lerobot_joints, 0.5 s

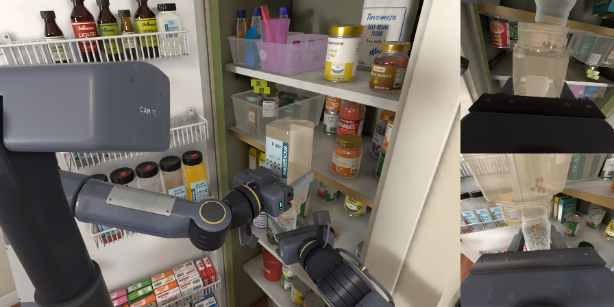R joints -64 -58 -35 143 -80 28 -143, 358 -204 1187, 89 43 -17, 44 -90 -1, 49. L joints -42 22 36 106 58 -48 -67, 351 -216 1330, 77 -63 3, 63 77 -5, 69. Torso joints 522. Camera -168 -178 1648, 87 16 -47, 15 -99 -4
{"right_j1.pos": -64.4, "right_j2.pos": -57.5, "right_j3.pos": -34.9, "right_j4.pos": 143.1, "right_j5.pos": -80.4, "right_j6.pos": 28.4, "right_j7.pos": -143.3, "right_grip.pos": 44, "left_j1.pos": -42.0, "left_j2.pos": 22.0, "left_j3.pos": 36.1, "left_j4.pos": 106.4, "left_j5.pos": 58.0, "left_j6.pos": -48.2, "left_j7.pos": -67.0, "left_grip.pos": 63, "t1.pos": 522.3}

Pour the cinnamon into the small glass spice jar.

{"right_j1.pos": -64.4, "right_j2.pos": -57.6, "right_j3.pos": -34.9, "right_j4.pos": 143.1, "right_j5.pos": -80.4, "right_j6.pos": 28.4, "right_j7.pos": -143.3, "right_grip.pos": 40, "left_j1.pos": -42.8, "left_j2.pos": 22.5, "left_j3.pos": 35.7, "left_j4.pos": 109.1, "left_j5.pos": 51.1, "left_j6.pos": -51.7, "left_j7.pos": -63.9, "left_grip.pos": 54, "t1.pos": 522.4}
